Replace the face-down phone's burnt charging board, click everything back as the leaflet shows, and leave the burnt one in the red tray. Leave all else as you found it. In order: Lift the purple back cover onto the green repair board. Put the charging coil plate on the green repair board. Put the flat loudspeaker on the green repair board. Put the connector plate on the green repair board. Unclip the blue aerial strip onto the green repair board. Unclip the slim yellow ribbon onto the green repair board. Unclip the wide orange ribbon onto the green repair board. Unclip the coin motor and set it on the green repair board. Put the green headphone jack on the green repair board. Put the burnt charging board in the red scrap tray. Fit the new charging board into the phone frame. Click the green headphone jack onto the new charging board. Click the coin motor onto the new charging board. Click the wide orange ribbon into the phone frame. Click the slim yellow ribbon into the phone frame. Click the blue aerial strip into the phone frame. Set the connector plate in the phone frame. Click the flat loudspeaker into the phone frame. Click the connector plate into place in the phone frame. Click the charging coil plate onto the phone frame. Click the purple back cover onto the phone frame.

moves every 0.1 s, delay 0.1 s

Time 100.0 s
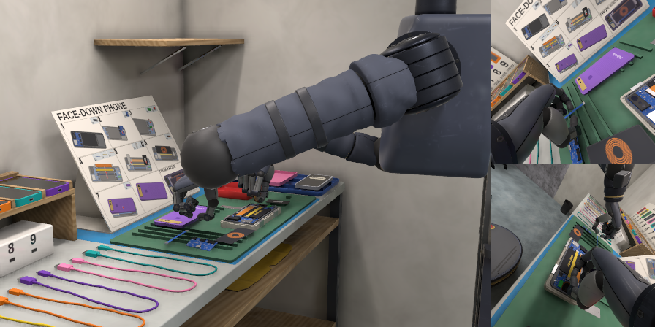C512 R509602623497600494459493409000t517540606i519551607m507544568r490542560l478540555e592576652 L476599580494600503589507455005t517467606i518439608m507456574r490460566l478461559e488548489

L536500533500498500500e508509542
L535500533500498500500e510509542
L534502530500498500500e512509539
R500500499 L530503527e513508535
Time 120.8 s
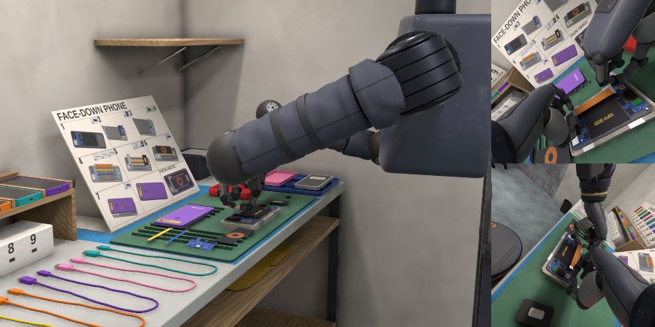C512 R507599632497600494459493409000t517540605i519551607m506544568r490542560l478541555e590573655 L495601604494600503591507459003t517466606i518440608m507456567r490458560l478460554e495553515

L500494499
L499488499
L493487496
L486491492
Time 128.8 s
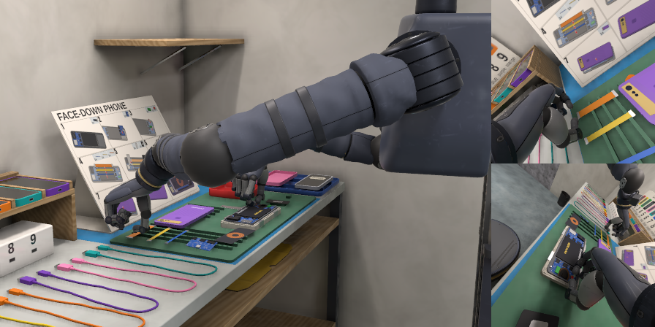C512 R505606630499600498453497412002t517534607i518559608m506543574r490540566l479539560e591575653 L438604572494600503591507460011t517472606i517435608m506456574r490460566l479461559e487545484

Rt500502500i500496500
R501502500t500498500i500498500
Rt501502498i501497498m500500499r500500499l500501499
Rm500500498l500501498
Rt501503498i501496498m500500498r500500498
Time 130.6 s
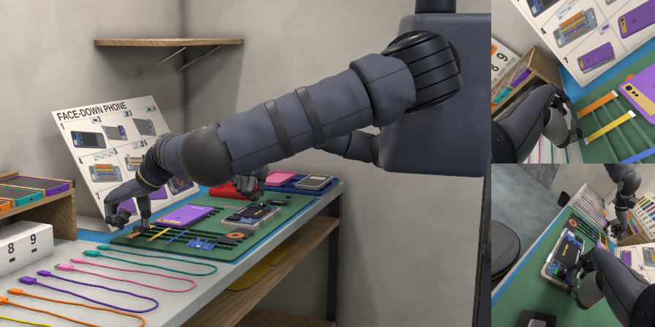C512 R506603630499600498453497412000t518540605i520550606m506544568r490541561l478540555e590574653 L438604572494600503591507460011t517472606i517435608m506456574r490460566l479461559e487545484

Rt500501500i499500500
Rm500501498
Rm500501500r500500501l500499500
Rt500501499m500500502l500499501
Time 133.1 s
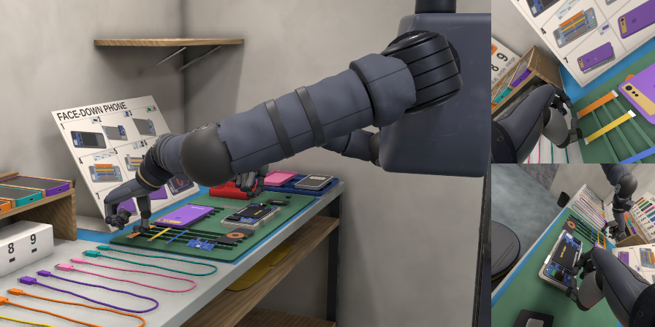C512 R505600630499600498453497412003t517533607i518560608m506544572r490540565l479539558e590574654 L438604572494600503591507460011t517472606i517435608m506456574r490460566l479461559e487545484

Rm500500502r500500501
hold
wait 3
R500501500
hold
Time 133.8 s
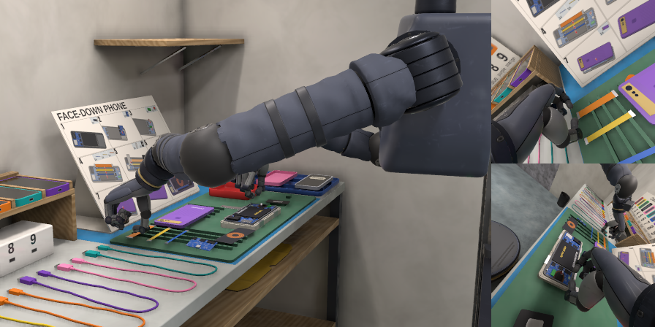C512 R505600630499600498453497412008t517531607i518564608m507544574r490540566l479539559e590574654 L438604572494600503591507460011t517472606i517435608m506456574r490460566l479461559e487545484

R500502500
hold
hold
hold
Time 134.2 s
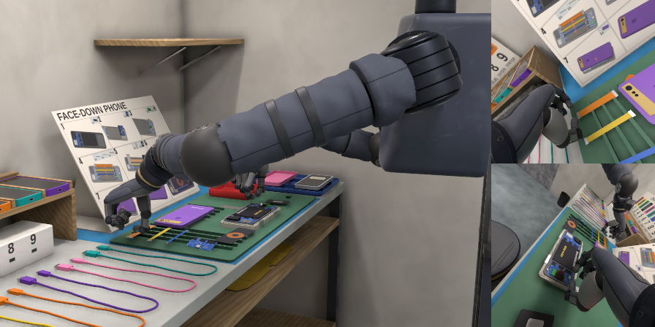C512 R505601630499600498453497412008t517531607i518564608m507544574r490540566l479539559e590574654 L438604572494600503591507460011t517472606i517435608m506456574r490460566l479461559e487545484

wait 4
R501494500
R500488501
R494487506
R488491513
R478496525
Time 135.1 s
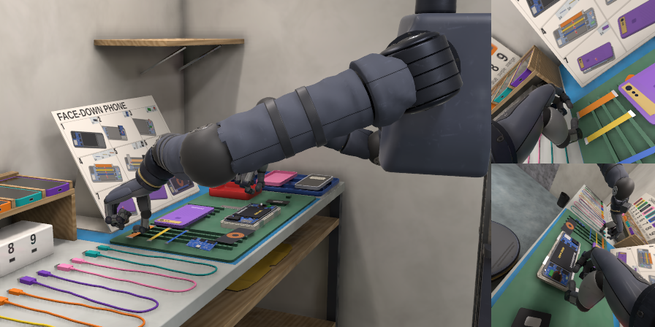C512 R505597631499600498453497412008t517531607i518564608m507544574r490540566l479539559e588573655 L438604572494600503591507460011t517472606i517435608m506456574r490460566l479461559e487545484

R469499535
R465500539
R465500539
R465500539
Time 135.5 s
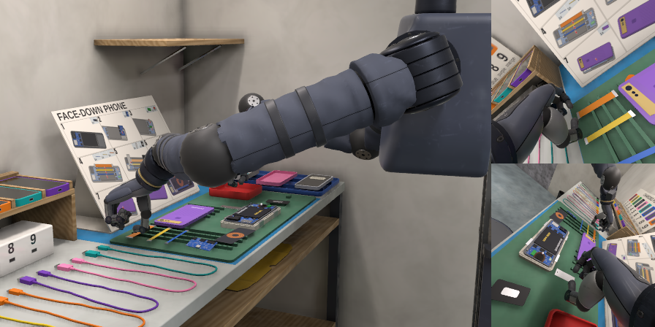C512 R491596646499600497453497412008t517531607i518564608m507544574r490540566l479539559e572567657 L438604572494600503591507460011t517472606i517435608m506456574r490460566l479461559e487545484

R465500539
R467504537
R471509533
R479516524
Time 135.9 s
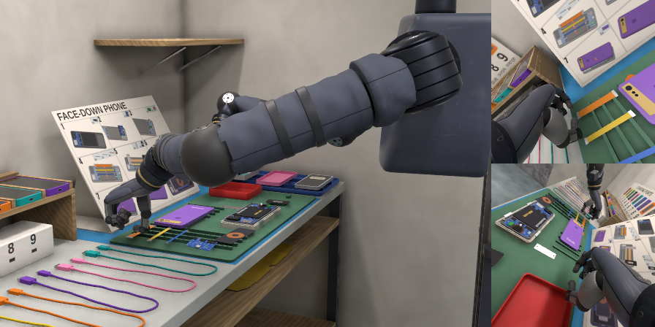C512 R478597660499600497453497412008t517531607i518564608m507544574r490540566l479539559e558559656 L438604572494600503591507460011t517472606i517435608m506456574r490460566l479461559e487545484

R487519515
R494518507
R498513502
R500508500
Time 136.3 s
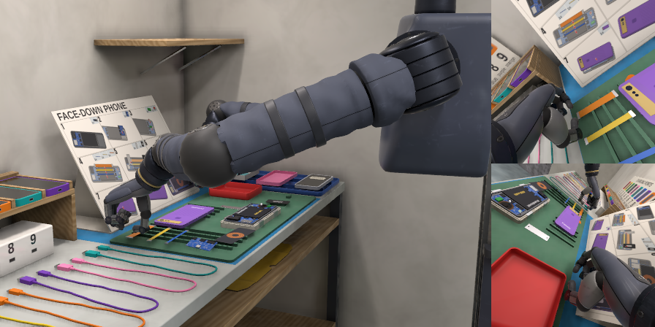C512 R472604668499600497453497412008t517531607i518564608m507544574r490540566l479539559e548552653 L438604572494600503591507460011t517472606i517435608m506456574r490460566l479461559e487545484

hold
hold
hold
hold
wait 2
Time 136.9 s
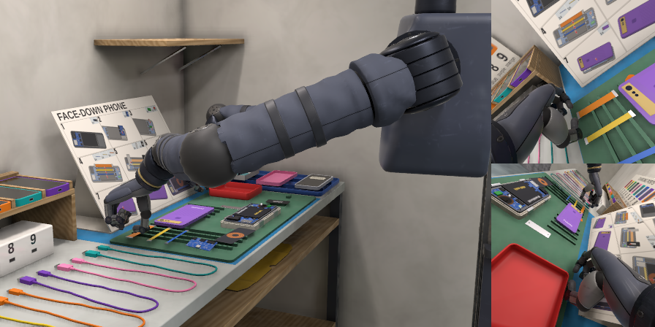C512 R472606668499600498453497412008t517531607i518564608m507544574r490540566l479539559e547553653 L438604572494600503591507460011t517472606i517435608m506456574r490460566l479461559e487545484

R501499495
R503499492
R503500493
hold
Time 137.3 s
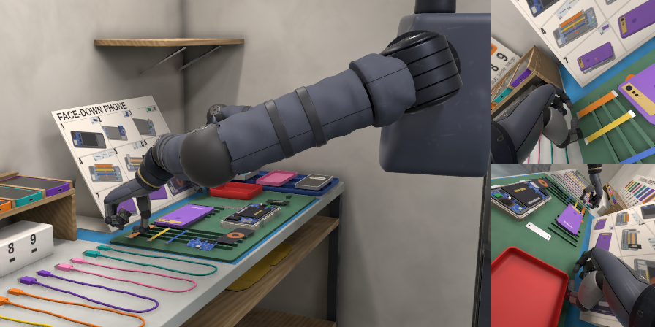C512 R473606665499600498453498412008t517531607i518564608m507544574r490540566l479539559e550555653 L438604572494600503591507460011t517472606i517435608m506456574r490460566l479461559e487545484

hold
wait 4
R502501497
R503502495
R503505496
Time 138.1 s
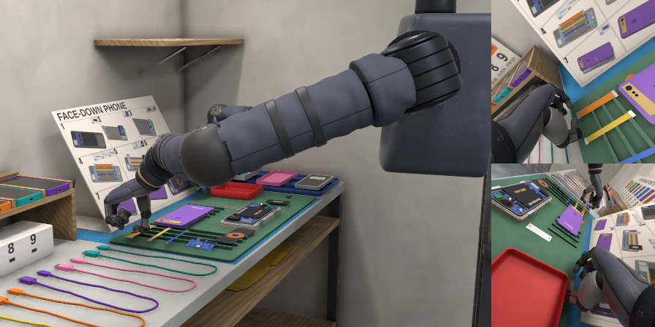C512 R473606665499600498453497412008t517531607i518564608m507544574r490540566l479539559e550556653 L438604572494600503591507460011t517472606i517435608m506456574r490460566l479461559e487545484

R502508499
R501509500t501500500
R500507500
R500504500
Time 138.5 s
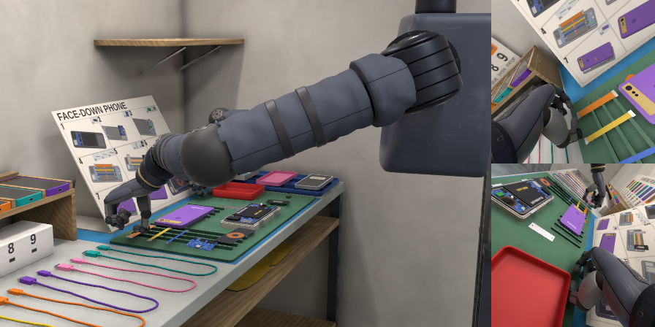C512 R474609664499600498453497412008t517531607i518564608m507544574r490540566l479539559e551557653 L438604572494600503591507460011t517472606i517435608m506456574r490460566l479461559e487545484

R500503500
hold
hold
hold
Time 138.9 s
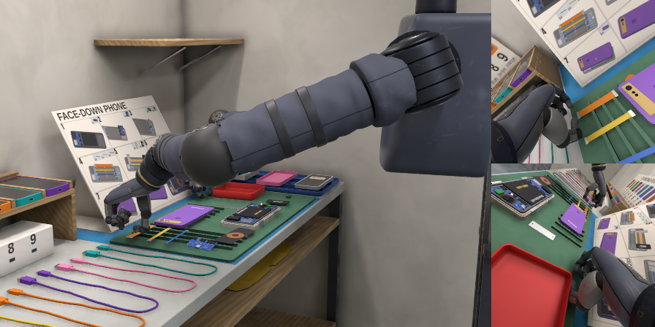C512 R474610664499600498453497412008t517531606i518563608m507544574r490540566l479539559e551557652 L438604572494600503591507460011t517472606i517435608m506456574r490460566l479461559e487545484

R500501500t500505500i500495500
R500500500
Ri501495500
Ri501495500
Ri501495500
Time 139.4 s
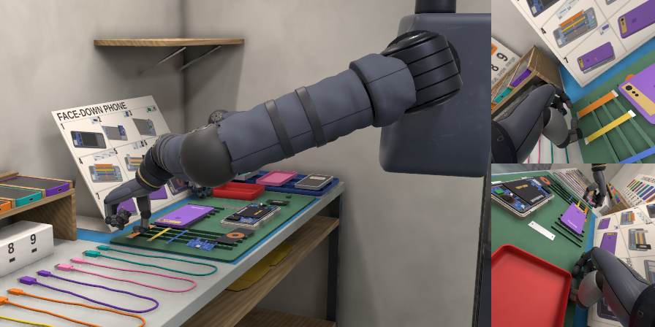C512 R473610664499600498453497412000t517536606i519558608m507544574r490540566l479539559e551557652 L438604572494600503591507460011t517472606i517435608m506456574r490460566l479461559e487545484

Rt500501500i500495500
Rt500502500i500495500
Rt500503500
Rt500503500
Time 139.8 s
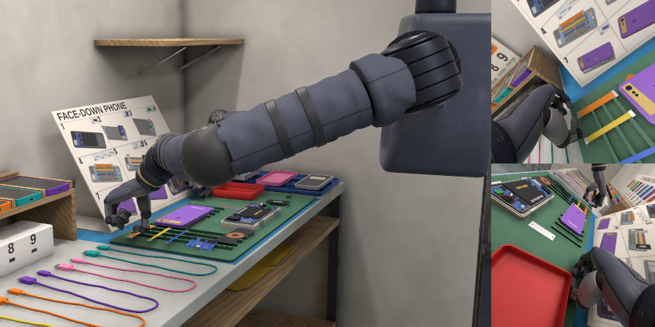C512 R473610664499600498453497412000t517537606i519553608m507544574r490540566l479539559e551557652 L438604572494600503591507460011t517472606i517435608m506456574r490460566l479461559e487545484

Rt500504500
R501499501t500504500
R501497500t500500499
R500495500t501502498i501496498m500500499r500500499l500500499
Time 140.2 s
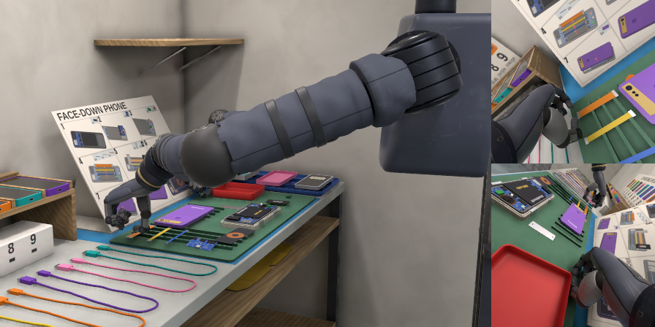C512 R474609664499600498453498412000t517540607i519553608m507544574r490540566l479539559e551558652 L438604572494600503591507460011t517472606i517435608m506456574r490460566l479461559e487545484

R500494499m500500497r500500497l500501498
R500492499t501504498i501495497m500500497l501500497
R500491500t500502499i500498499m500500497r500500497l501501497
Ri500498499m500500497r500500497
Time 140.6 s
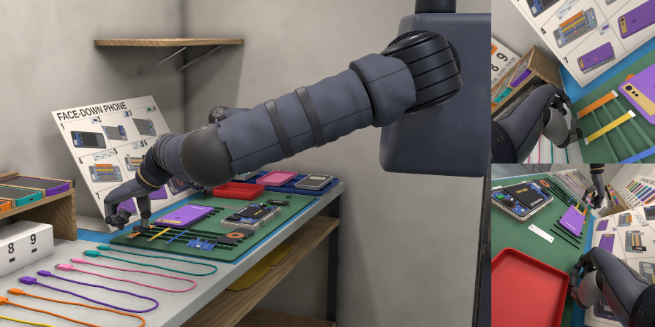C512 R474607664499600498453498412000t518540606i519551608m507544571r490540563l479539557e552557653 L438604572494600503591507460011t517472606i517435608m506456574r490460566l479461559e487545484

Rr500501498
Rl500500499
hold
R500499499
hold
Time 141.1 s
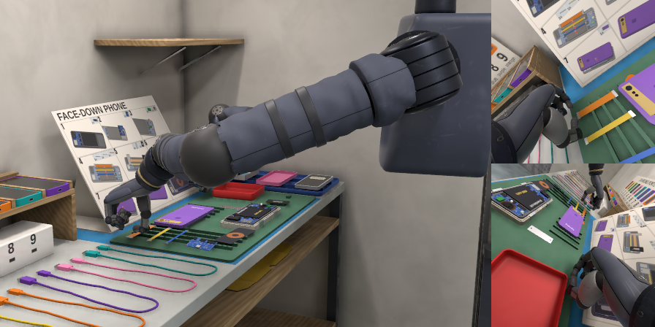C512 R474606664499600498453497412000t518540606i519551608m507544568r490541561l479540555e552557653 L438604572494600503591507460011t517472606i517435608m506456574r490460566l479461559e487545484

hold
hold
R500487500t500501499i500500499
R501475499t500496500i500505500m500500502r500500502l500500502
R505475495t500492501i499510500m500499504l500499504
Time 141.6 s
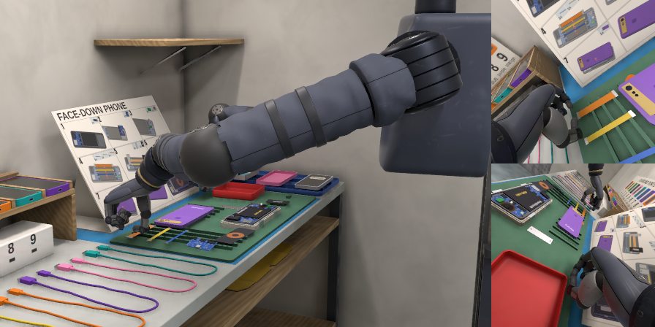C512 R474604664499600498453497412000t518540606i519551608m507544568r490541561l479540555e552557653 L438604572494600503591507460011t517472606i517435608m506456574r490460566l479461559e487545484

R512484488t500491502i498511500
R522493477t500494500m500499503r499500502
R529498469m499500502l500500501
R533500465i500501500r500500502
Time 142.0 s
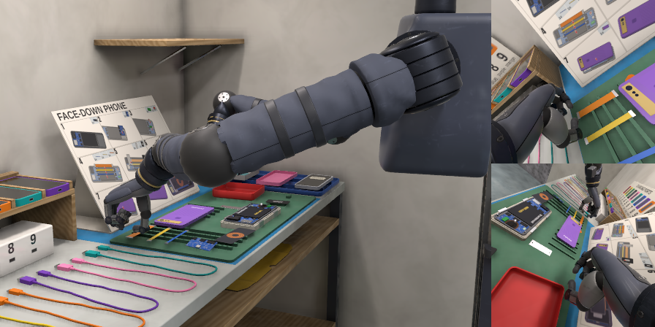C512 R478596659499600498453498412007t517531607i518563608m507543572r490541563l479539559e559560656 L438604572494600503591507460011t517472606i517435608m506456574r490460566l479461559e487545484

R534500464m500501501r500500502
R534500463
R533500464r500499501
R531503466
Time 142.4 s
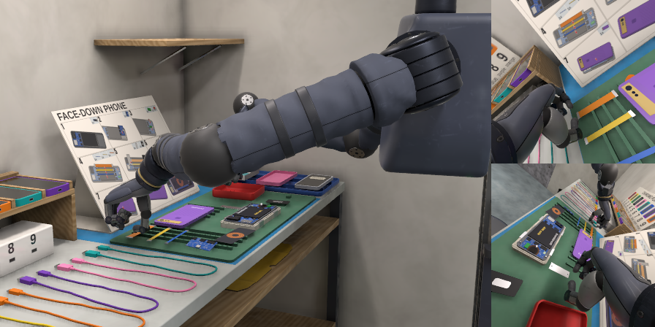C512 R494596641498600498453498412008t517530606i518564608m506543574r490541566l478539559e580570656 L438604572494600503591507460011t517472606i517435608m506456574r490460566l479461559e487545484

R528505471
R520508479
R512509487
R505509494
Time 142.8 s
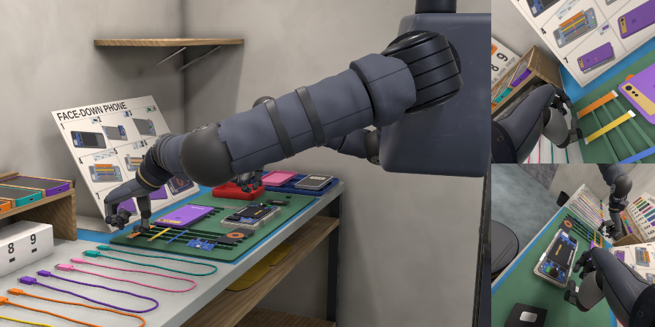C512 R505599631499600498453498412008t517530606i518564608m507543574r490540566l478539559e589573655 L438604572494600503591507460011t517472606i517435608m506456574r490460566l479461559e487545484

R501507498
hold
hold
hold
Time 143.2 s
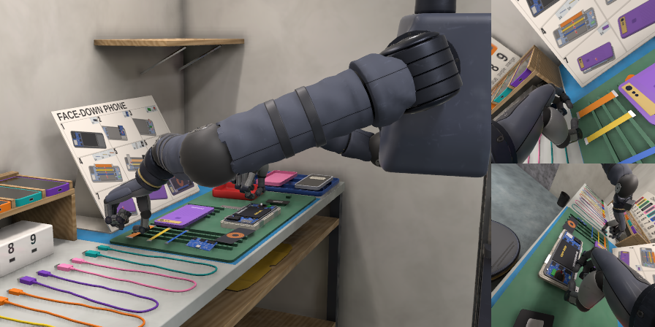C512 R505601630499600498453497412008t517530606i518564608m507543574r490540566l478539559e590574654 L438604572494600503591507460011t517472606i517435608m506456574r490460566l479461559e487545484

hold
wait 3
R501494500
R500488501
R499488507
